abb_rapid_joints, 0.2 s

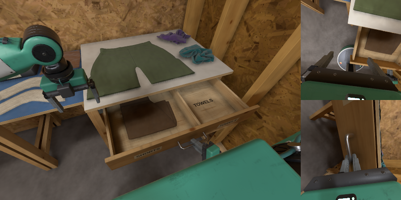R joints 36 80 -118 138 -64 -70 31, 308 -313 37, 90 14 -42, 42 1 91, 12. L joints 95 34 -83 115 98 -97 81, 492 99 291, 0 0 -100, 0 -100 0, 110. Torso joints 571. Base. Head -20 49. Camera 131 -29 650, 62 -23 -75, -34 -94 0
T_ROB_R: MoveAbsJ [35.6,79.7,-118.5,138.2,-64.2,-69.9,31.4], vmax, fine, tool0;
T_ROB_R: g_MoveTo 11.7;
T_ROB_L: MoveAbsJ [94.8,34.3,-82.8,114.7,97.6,-97.3,81.1], vmax, fine, tool0;
T_ROB_L: g_MoveTo 110.0;
Set_torso [571.0];
Set_base [0.0,0.0,0.0];
Set_head [-20.2,48.6];

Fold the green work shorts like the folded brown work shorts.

T_ROB_R: MoveAbsJ [33.5,80.3,-119.9,139.1,-67.0,-71.7,31.3], vmax, fine, tool0;
T_ROB_R: g_MoveTo 0.5;
T_ROB_L: MoveAbsJ [94.8,34.4,-82.8,114.9,97.6,-97.3,81.3], vmax, fine, tool0;
Set_base [0.1,0.1,0.0];
